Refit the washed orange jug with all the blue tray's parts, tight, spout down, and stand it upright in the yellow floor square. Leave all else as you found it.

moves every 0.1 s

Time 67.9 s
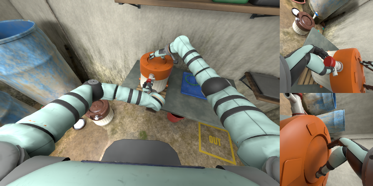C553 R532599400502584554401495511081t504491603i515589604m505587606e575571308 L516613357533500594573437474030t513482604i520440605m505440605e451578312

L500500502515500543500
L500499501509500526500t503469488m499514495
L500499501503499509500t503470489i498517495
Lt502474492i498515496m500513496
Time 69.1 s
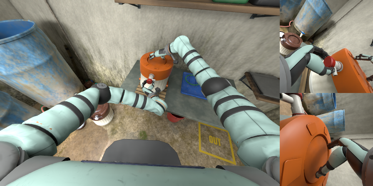C553 R532599400502584554401495511081t504491603i515589604m505587606e575571308 L517613357533500595589467469034t513484605i519437606m505437606e458580309

Lt500502500i500498500m500498500
L500500502496500489500t500509499i500492499m500492499
L500500502489500470500t500508500i500493500
L499500502485500457500t500505500i500496500m500496500
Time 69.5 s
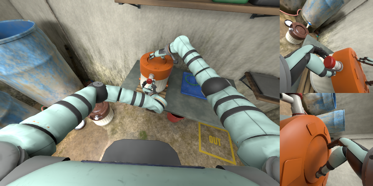C553 R532599400502584554401495511081t504491603i515589604m505587606e575571308 L517613357533500595580447473047t513490604i519431605m505431605e455579310

L499500502484500453500m500499500
L499500502483500453500t500499500i500501500
L499500501483501453500
L499499502484501453500
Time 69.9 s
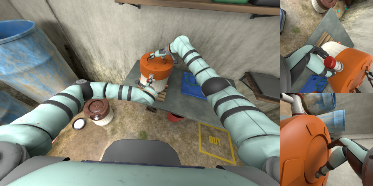C553 R532599400502584554401495511081t504491603i515589604m505587606e575571308 L517613357532500595523403492048t513491604i520430606m505430605e440578312

L499500502484500453500
L499500502483501453500
L499500501483501453500
L499500501484501453500
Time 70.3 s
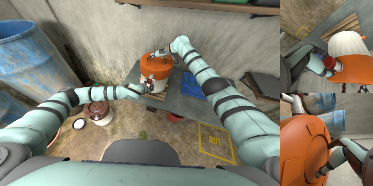C553 R532599400502584554401495511081t504491603i515589604m505587606e575571308 L517613357532501595445418519048t513491604i520430605m505430605e424585306

L499501502484501453500
L499501502484501452500
L499501501484500452500
L499502501485500453500
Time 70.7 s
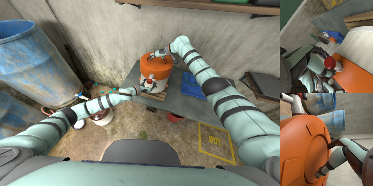C553 R532599400502584554401495511081t504491603i515589604m505586606e575571308 L517613357533501594409472532048t513491604i520430605m505430605e418601291

L499502502485500453500
L499502501484500453500
L499502501484499452500
L500502502488499463500e528518477
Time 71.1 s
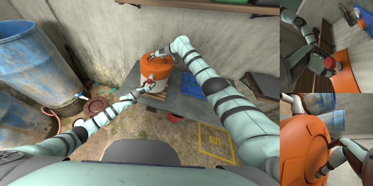C553 R532599400502584554401495511081t504491603i515589604m505586606e575571308 L517613357534501594420553528048t513491604i520430605m505430605e428617274

L500503502495499483500
L500502501499499495500
hold
hold
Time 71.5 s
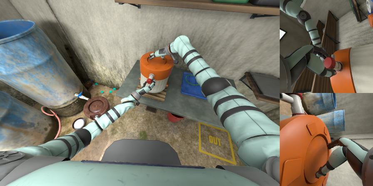C553 R532598400502584554401495511081t504491603i515589604m505586606e575571308 L517613357533500594425560526048t513491604i520430605m505430605e432618272

L500501503t500494500i500505500m500506500
L500501504t500489500i500511500m500511500
Lt500488500i500512500m500512500
Lt500496500i500502500m500502500
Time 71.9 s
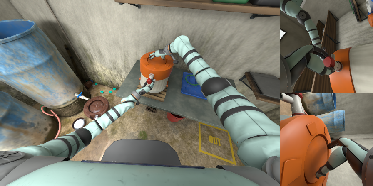C553 R532599400502584554401495511081t504491603i515589604m505586606e575571308 L517613358533500594425560526033t512484605i520438606m505438606e432618272

Lt501485496i500505498m500506497
Lt503471490i499512496m500513494
Lt504464485i498517495m500517493
L500500502501500504500
L501500501506500520500t504464485i498519495m499519493
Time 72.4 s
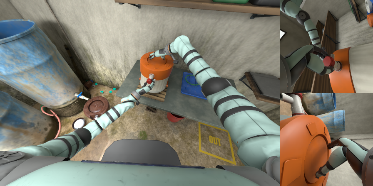C553 R532598400502584554401495511081t504491603i515589604m505586606e575571308 L517613358533500594424559526030t513481604i520439605m505438605e432618273

L501500501512500538500
L501500502516501546500t504464484
L500500502516501547500t504465485i497517495
L500500502516500547500t504467487i497515496m501516495e480458542
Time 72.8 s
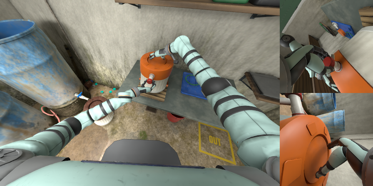C553 R532599400501584554401495511081t504491603i515589604m505586606e575571308 L517613358533500594406503533029t512481604i521440605m504440605e420608285

L501500502516500547500t504469488i498514496m501515495
L501500502515500547500t503471489i498513496m501514495
L500501502515500547500t502472491i498512497m500513496e512455540
L500501502515500548500t502474491i498511497m500512496
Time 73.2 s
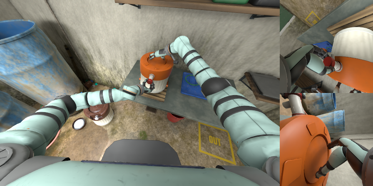C553 R532599400501584554401495511081t504491603i515589604m505586606e575571308 L517613358533499595435427521030t513482604i520440605m505439605e420588303

L501500502515500548500t502475492
L501500502515500547500
L500501502515499547500t502473491i499512497
L501501502515499547500t503470489i499513497m500514495
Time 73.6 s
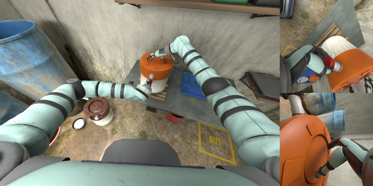C553 R532599400501584554401495511081t504491603i515589604m505587606e575571308 L516613358534499594502400498030t512482604i520440605m504440605e434576312

L501501502515499548500t503469488i499514496
L500501502515499548500
L500501502515499547500t503469488
L500502502516499547500
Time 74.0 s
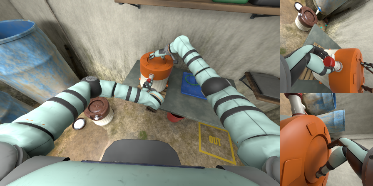C553 R532599400502584554401495511081t504491603i515589604m505587606e575571308 L516613358534500594560423478029t513482604i520440605m504440605e452575313

L500502502515499543500
L500501501509499526500
L500501501502499509500
Lt502469488m501515494
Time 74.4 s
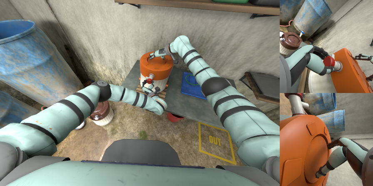C553 R532599400502584554401495511081t504491603i515590604m505587606e575571308 L517613358533500594589467469029t514481604i521440605m504440605e459577310

hold
L499501502500500500500t501476492i498511497m500511496
L499501501t500491498i499504499m499504499
L499501500t500501500i500499500m499500500
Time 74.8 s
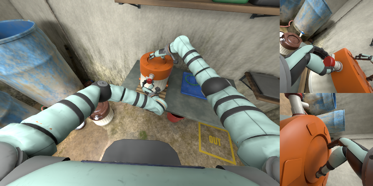C553 R532599400502584554401495511081t504491603i515590604m505587606e575571308 L517613358533500594589467469030t513482604i521439605m505439605e460578310

L499501501t500501500i500499500m500499500
Lt500501500i500498500m500498500
L500500502t500501500i500498500m500497500
L500500502498500496500t499506500i500494500m500495500
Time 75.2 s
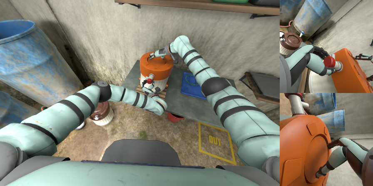C553 R532599400502584554401495511081t504491603i515590604m505587606e575571308 L517613358533500594589466469036t514485604i521437605m504436605e460578310

L500500502493500480500t499509500i499492500m500493500
L499500502487500463500t499506500i499494500
L499500502484500455500i499498500m501497500
L499499502484500453500t500499500
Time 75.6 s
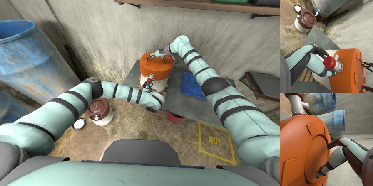C553 R532599400502584554401495511081t504491603i515590604m505587606e575571308 L517614358533500595556420481049t513492604i520430605m505431605e451576312

L499499502483500453500
L499500501483500453500
L500500502484501454500
L500500502484501454500
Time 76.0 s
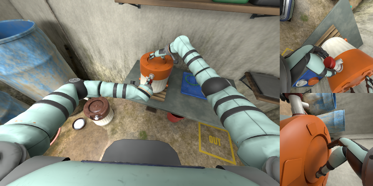C553 R532599400502584554401495511081t504491603i515589604m505587606e575571308 L517613358532500595489401504048t513491604i520430605m506431605e434577312

L499500501484501453500
L499500501484501453500
L499500502484501453500
L499500502484501453500
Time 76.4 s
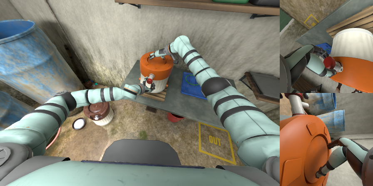C553 R532599400502584554401495511081t504491603i515589604m505587606e575571308 L517613358532501595427437526048t513491604i520430605m506431605e420587303

L499500501484500453500
L499501501485500453500
L499502501485500453500
L499502502485500453500
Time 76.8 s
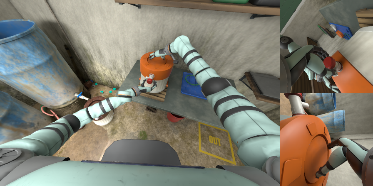C553 R532599400501584554401495511081t504491603i515589604m505587606e575571308 L517613358533501594406507533048t513491604i520430605m506431605e420607285

L499502502485500453500
L500502501484499453500e535525468
L500501501484499453500
L499501502485499456500
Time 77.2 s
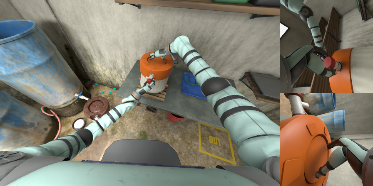C553 R532599400502584554401495511081t504491603i515589604m505587606e575571308 L517613358534501594430567525048t513491604i520431605m506431605e434619272

L500502502491499473500
L501502501497499491500
R500513502 L500502501499499498500
hold
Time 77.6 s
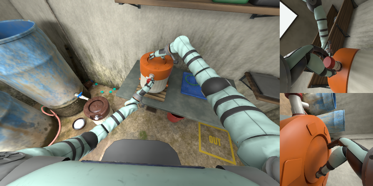C553 R532599400502584554401495511081t504491603i515589604m505587606e575571308 L517613358533500594448584518048t513491604i520431605m506431605e440620269

L500500503
L502500508
L504500513t500497500i500503500m500503500
L504499513t500491500i500508500m500509500
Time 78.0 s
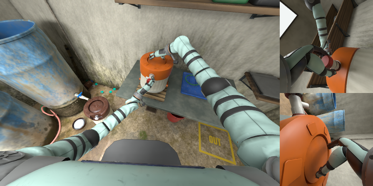C553 R532599400501584554401495511081t504491603i514589604m505587606e575571308 L518613361533500594448584518045t513489604i520432605m505432605e441619271

L503500510t500488500i500512500m500512500
L502500507t500489500i500512500m500512500
Lt500490500i500510500m500506500
Lt500497500i500505500m500506500
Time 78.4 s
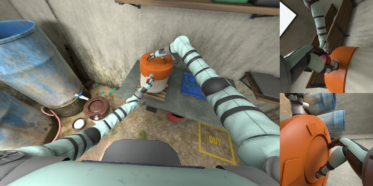C553 R532599400502584554401495511081t504491603i514589604m505587606e575571308 L518613363533500594448584518023t513479605i520444606m506443606e443618274

Lt500497499i500502500m500503499
Lt501486496i499506498m500507497
Lt502476491i498511496m499511494
Lt502474490i498512495m499512494
Lt502474490i498514495m499514494
hold
L499500501501500503500
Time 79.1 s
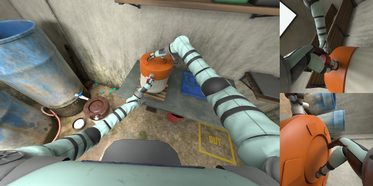C553 R532599400502584554401495511081t504491603i514589604m505587606e575571308 L518613363533500594448583518019t513477604i520445605m505445605e443618274

L500500501506500518500
L500500501511500533500
L499500501513500540500
L500500501514500542500
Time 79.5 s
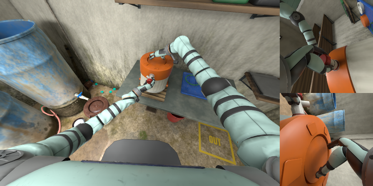C553 R532599400501584554401495511081t504491603i514589604m505587606e575571308 L519613363533500594415544529019t513477604i520445605m505445605e433616277

L500500501514500542500
L500500501514500541500
L500499501514501541500
L500500501513500541500
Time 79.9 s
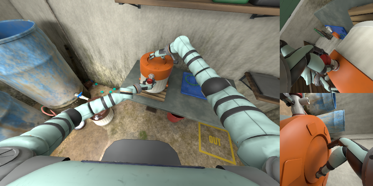C553 R532599400501584554401495511081t504491603i515589604m505587606e575571308 L519613363533499594408479532019t516477604i520445605m504446605e422603291

L500500501512500538500e493457536
L500500502511500534500t497474490m500512495
L499501502510500533500
L499500501509500531500
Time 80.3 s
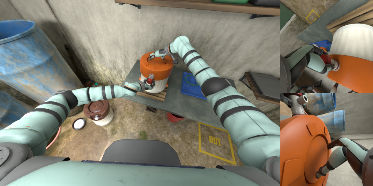C553 R532599400501584554401495511081t504491603i514589604m505587606e575571308 L518613363533500594432431524018t519476604i519445605m503447605e421586305

L499500501506500519500t493475490m501511495
hold
Lt490476490
L499500502499499501500
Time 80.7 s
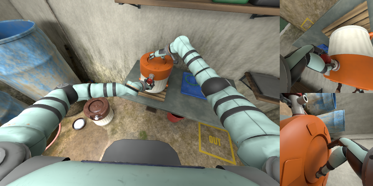C553 R532599400501584554401495511081t504491603i514589604m505587606e575571308 L518613363534500594440423522017t520476604i520445605m503447605e423581308

Lt488476490
hold
Ri504498501 Lt492482494i499510497m501509496
R501511502t509500501m501501500 L499500500t497494498i500504499m501503499
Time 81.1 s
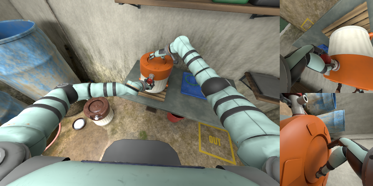C553 R532599400502584554401495511081t504491603i514589604m505587606e575571308 L518613363534500594440423522018t520476604i520445605m503447605e423580308

R501510502t509499501i504499501m501502500 L499501499t501500500i500499500m500499500
Rt509498501i504500501m501503500 L499501499500499500500t500501500m500499500
R500510501 Lt500501500i500498500m500498500
Rt510498501i505499501 Lt500502500i500497500m500498500
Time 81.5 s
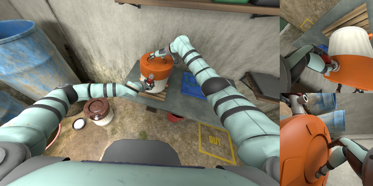C553 R532599400502584554401495511081t505491603i515590604m505589606e575571308 L518613362533500594440423521022t521478604i520443605m503444606e423581308

Rt512498501i506499501 L500499501t499505500i500494500m500494500
Rt514498501 Lt495512500i500489500m501487499
R501508500t515498501i507499501 Lt494516500i500485500m501484500
R502495497498500501500t516498500i507498501 Lt494518500i500483500m502482500
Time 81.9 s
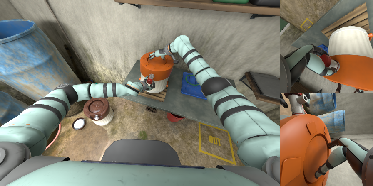C553 R532598399501585553401495510081t508490603i517590604m505589606e575571307 L518613362533500594440423521049t516491604i520430605m504430605e423581307

R504483492497500504500t517498500i508498501 L499499498t496518500i500482500m501483500
R507482487495500510500t513499500i505498501 L496498485t498517499i500484499m501483500
R508488483494500515500t499500500i499500500 L492498470
R509493480494500517500t492501501i497501500 L490498464
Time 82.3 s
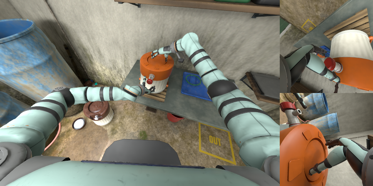C554 R534593394490587548402483511081t522488603i523588605m506590606e581573304 L516614355533501594440423522081t513509604i520412605m505412606e419583303

R509496480493499517500t491501501 L488498467499499499500
R510497481493499517500 L487501481491493496500
R510498482493499517500 L486505495482487492500
R510499483493499517500 L488506503478485489500
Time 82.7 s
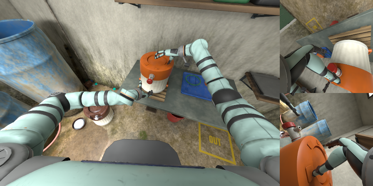C554 R538592385464586537411457514081t513490603i520588605m506590606e588580299 L509615347521516596431433526081t513511603i520411604m505411606e415587300

R510498482493499517500 L490506505477485489500
R510499480493499517500 L491505503477487489500
R510500480493499517500 L491505502478487488500
R509502481493499518500t504497500 L491505502477488488500
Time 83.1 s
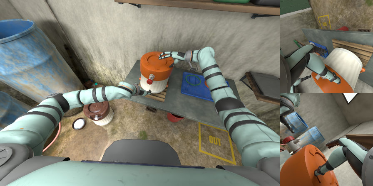C554 R542590377443577529424437518081t509493604i520588605m506590606e592586293 L505619349507546588415457530081t513511603i520411604m505411606e413587300

R509503482493499518500t505495499 L492504501476489487500
R509503483493499518500t505495499 L493502500477489487500
R508501483493499517500t501499500 L493501499477490486500
R508500481493499517500t499501500 L493500498477491485500
